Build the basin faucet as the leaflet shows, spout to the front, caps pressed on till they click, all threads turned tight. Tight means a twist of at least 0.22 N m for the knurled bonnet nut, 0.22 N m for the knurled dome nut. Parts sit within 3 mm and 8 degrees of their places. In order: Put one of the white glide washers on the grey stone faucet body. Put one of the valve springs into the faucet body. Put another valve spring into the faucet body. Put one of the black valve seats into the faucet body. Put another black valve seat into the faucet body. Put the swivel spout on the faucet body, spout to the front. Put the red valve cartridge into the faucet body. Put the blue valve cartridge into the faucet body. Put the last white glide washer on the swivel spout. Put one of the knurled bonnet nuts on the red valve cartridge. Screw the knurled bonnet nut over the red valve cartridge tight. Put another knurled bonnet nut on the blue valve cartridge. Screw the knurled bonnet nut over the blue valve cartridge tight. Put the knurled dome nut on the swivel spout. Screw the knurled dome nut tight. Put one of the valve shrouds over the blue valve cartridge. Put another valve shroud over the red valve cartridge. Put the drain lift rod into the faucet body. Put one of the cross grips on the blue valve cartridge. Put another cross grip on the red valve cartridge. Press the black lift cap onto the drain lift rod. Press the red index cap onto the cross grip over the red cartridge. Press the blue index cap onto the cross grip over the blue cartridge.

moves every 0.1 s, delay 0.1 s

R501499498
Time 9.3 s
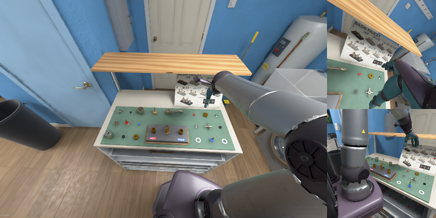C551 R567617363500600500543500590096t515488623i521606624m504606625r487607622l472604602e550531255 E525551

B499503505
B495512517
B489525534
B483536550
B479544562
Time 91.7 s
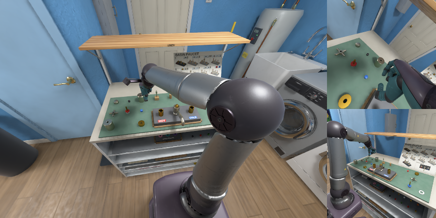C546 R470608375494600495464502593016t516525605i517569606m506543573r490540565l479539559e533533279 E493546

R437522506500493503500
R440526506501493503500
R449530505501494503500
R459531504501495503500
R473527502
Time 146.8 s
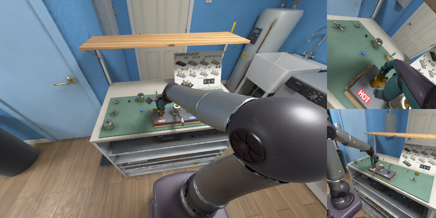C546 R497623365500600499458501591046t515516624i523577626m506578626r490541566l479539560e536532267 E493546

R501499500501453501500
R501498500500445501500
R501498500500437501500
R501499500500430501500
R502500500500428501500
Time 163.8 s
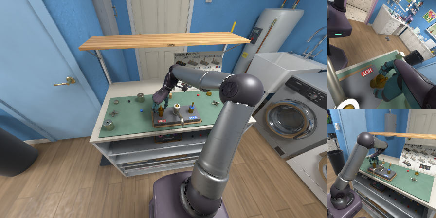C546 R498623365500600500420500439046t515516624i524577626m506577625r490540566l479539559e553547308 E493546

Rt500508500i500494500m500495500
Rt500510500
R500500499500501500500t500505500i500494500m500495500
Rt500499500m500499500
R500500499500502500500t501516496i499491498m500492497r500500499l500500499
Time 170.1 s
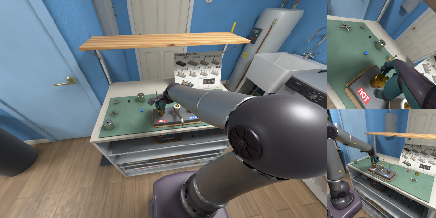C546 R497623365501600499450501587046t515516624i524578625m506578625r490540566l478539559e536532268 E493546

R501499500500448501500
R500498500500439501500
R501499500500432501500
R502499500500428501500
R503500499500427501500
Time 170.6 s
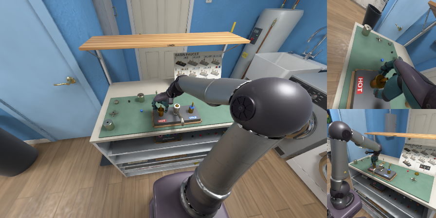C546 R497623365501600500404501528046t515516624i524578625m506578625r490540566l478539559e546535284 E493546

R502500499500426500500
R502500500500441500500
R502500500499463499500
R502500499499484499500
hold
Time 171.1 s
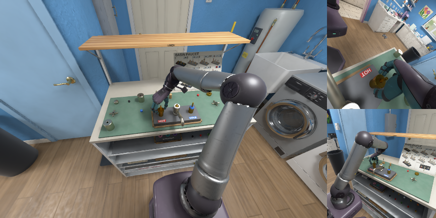C546 R498623365499600501418500443046t515516624i524578625m506578625r490540566l478539559e553546307 E493546

R501500499
hold
Rt500505500i500495500m500493500
Rm500490500
R500499499500501500500t500505500i500495500m500495500
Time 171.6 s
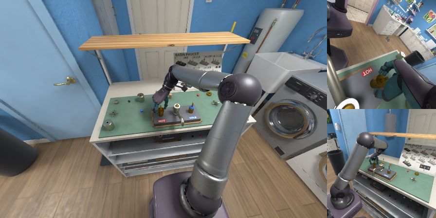C546 R498623365500600500421500439044t515517624i524577626m506576625r490540566l478539559e553547309 E493546

Rt500504500i500495500m500501500
R501500499500502500500t500500499i500497500m500498499
Rt501518496i499492498m500489497r500500499l501500499
R501500499501507500500t503531490i498486496m499483494r500500497l501500497
R501499499501526500500t503532490i498485496m499483494
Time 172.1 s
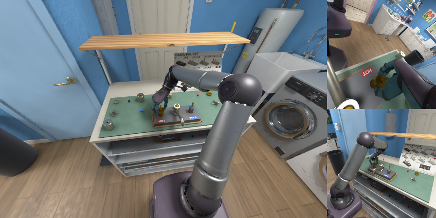C546 R498623365500600500420500440035t515521624i524571625m506572625r490540566l479539559e553547308 E493546

R500499499501548500500i498485496m499483494r500500497l501500497
R500499499500564500500m500483494r500500497l500500498
R500499499500571500500t502529491i498487497m500484495r500500497l500500498
R500499499500573500500t502531490i498486496m500484494r500500497l500500498
R501499499501571500500
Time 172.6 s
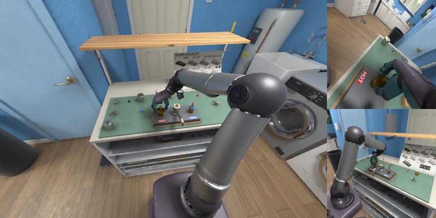C546 R497623365500600500400500498032t516522624i524569625m506571625r490540561l479540555e550538292 E493546

R501499499501564501500t503532489m500483494r500501497l500501498
R501499499501555501500t503530490i498487496m500484494l500501498
R501500499501549500500t502527492i498488497m500485495
R501500499500543500500t502526492r499501499l500501499
R501499499500538500500t502525493l500501499
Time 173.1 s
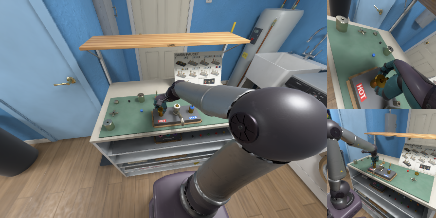C546 R497623365500600499436500577032t515523624i525570625m506571625r491541557l479541552e538532271 E493546

R501500499500534500500t502524493i498488497
R501500499500533499500m499485495r500501499
R501500499500534499500
R501500499500536499500
R501500499500538499500
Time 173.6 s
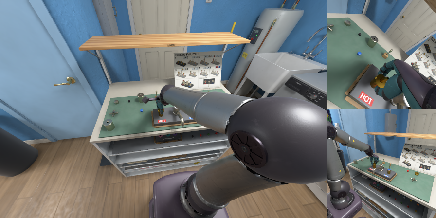C546 R497623365499600499482501598032t515523624i525570625m506572626r490542556l478542551e536532266 E493546

R501499499500540499500
R501499500500548499500t502525493i498487497m500484495r500501499
R502499500500557498500
R502499500500565498500
R502500500500570498500
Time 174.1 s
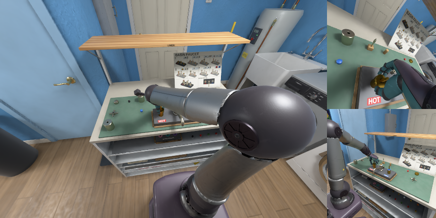C546 R497623366498600499543501590033t515523624i525570625m506571626r490543556l478542551e534532274 E493546

R501500499500572499500
R501500499500573499500t502525493i498489497m500486495
R501500499499573499500
R501500499499572499500t502524493m500487495
R501499499499556499500
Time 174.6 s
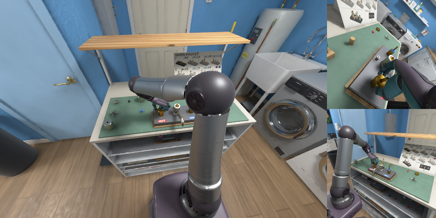C546 R497623366499600501599501511033t515522624i524569625m506571625r490543556l478542551e525539297 E493546

R501499498499534500500
hold
Rt501518496i498492498m500489497
Rt501522494i498490497m500488496
Rt500525493i498488497m500486496
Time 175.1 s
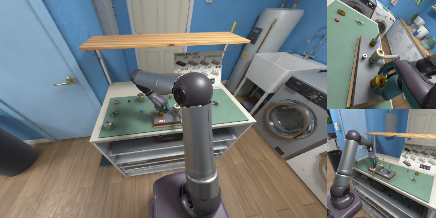C546 R498623366500600500592500462033t516522624i524570625m506571625r490543556l478542551e520545306 E493546

Rt500517496i499492498m500491497
R501499499500499500500t500504500i500498500m500498500
R501499499500498500500t500498500i500502500m500501500
Rt500497500i500504500m500504500
R501500499500498500500t500494500i499506500m500506500r500499501l500500501
R501500500500498500500t499495500i499506500m499506500r500498504l500499504
R501500500500492500500t499497500i499503500m499503500r500497505l500499503
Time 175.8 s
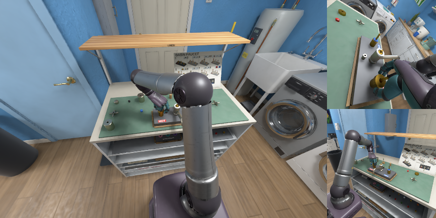C546 R498623366500600500593500463044t516517625i524576625m507576626r490542556l478542552e521545306 E493546

R501499500501473500500t499500500m500500499r500499506l501498505
R501499499501453500500l500500503e514484473
R500498498501439500500r500500502l500500503
R500499498500434500500r500500502l500500502
R500499498500432500500r500500502
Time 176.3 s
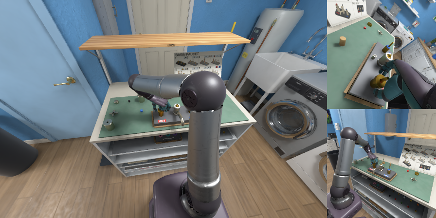C546 R498623366500600500599500513046t515516625i524578625m507577625r490540563l478540557e524540299 E493546

R500499498500432500500r500500502
R501499498501432500500r500500502l501500501
R501499498501434500500
R501499498501439500500l500499501
R501498498501446500500
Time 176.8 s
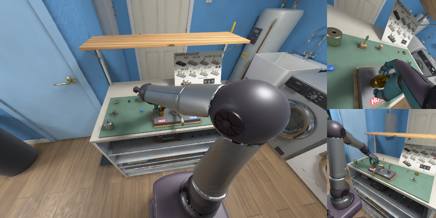C546 R497624366500600499546501589046t515516625i524578625m507577625r490540566l479540559e533533278 E493546

R501498499501452501500
R502498499501458501500
R502498500502463501500l501500500
R502498501502466501500
R502498501501467501500
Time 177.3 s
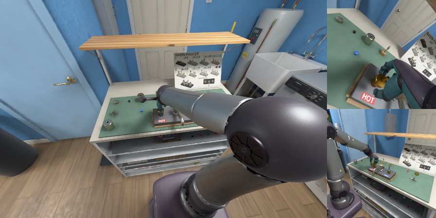C546 R497624365500600499484501599046t515516625i524578625m507577625r490540566l479539560e535532266 E493546

R502499501501466501500
R502499500501465500500
R501499500501465501500
R500498500501461501500e513502523
R500499500500451501500
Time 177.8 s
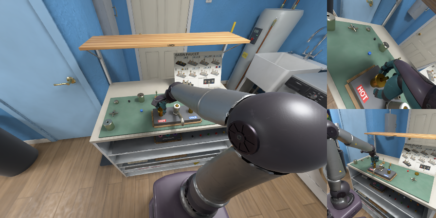C546 R498623365500600500440501580046t515516625i524578625m507577625r490540566l479539560e537532269 E493546

R501499500500441501500
R501499500500434501500
R502499500500440501500
R502499500500459501500
R502500499
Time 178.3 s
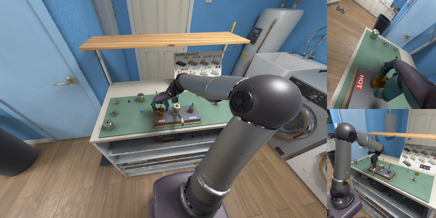C546 R497623365500600500401500512046t515516625i524578625m507577625r490540566l479539560e547536286 E493546

R501500498500493500500
R501500498
hold
Rt500504500i500497500m500497500
Rt500505500i500490500m500490500
R500499499500501500500t500505500i500495500m500495500
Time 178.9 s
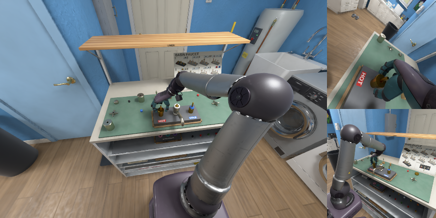C546 R498623365500600500400500501045t515517625i524577625m507577625r490540566l479539560e549537291 E493546

Rt500505500i500495500m499500500
R501499499500502500500t500503499m499498499
R501499499500502500500t501521495i499489498m499488497r500500498l500500498
R501499499500503500500t503532489i498483495m500482494r500500497l500500497
R501499499500518500500m500484495l501500497
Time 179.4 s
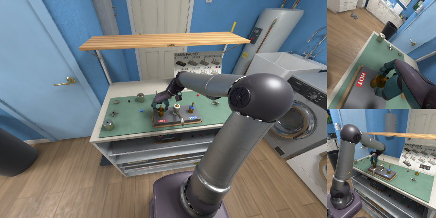C546 R497623365500600500400500503034t515522624i524571626m506572625r490540566l479539559e549537291 E493546

R501499499500537500500t502530491m500484495r500500497l501501497
R500499499501553499500t502528491i498485496m499485495r500500497
R500499499501560499500t502526492i498486496m499486495r500500497l500500498
R501499500501556500500r500500497l500500498
R501499500501549501500t502527491m500485495l500500498
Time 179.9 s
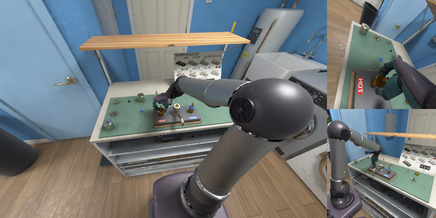C546 R497624365501600500414501550032t515523624i524569625m506571625r490540561l479540555e542533278 E493546

R502499499500542500500t503528491i498485496r500501497l500501498
R501499499500538500500
R501499499500535500500t502523493i498487497m500487496l500501498
R501499499500534500500t502525493m500486496r499501499
R501499499500533500500t502524493l500501499
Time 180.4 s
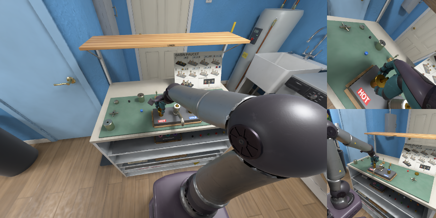C546 R497624365500600500459500591032t516523624i525569625m506571625r491541557l479541552e536532267 E493546

R501499499500534499500r499501499
R501499499500537499500t502522494i497487497m499487496r500501499
R501499499500540499500r500502499
R501499500500546499500i497487497
R502499500500553499500t501521495m500487496
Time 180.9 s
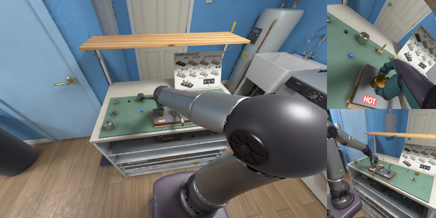C546 R497624365499600500508500600033t516523624i524570626m506572625r490543556l478542551e535532268 E493546

R502499500500555499500t501521494
R502499499500551499500
R502499499500544499500
R502499498500540499500t503520495i499489497m500488496
R502499498499538500500t504523494i498488497m500487496
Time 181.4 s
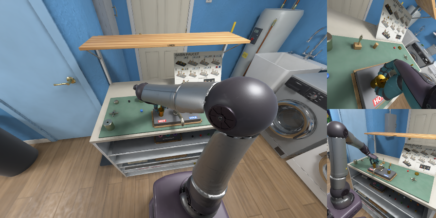C546 R497624366499600501571500571033t514522624i524569626m506572625r490543556l478542551e532534282 E493546

R502499498499537500500
R501499498499532500500t507523494
R501499498499521500500t508522494
Rt510522495i498489497
R501499498499504500500
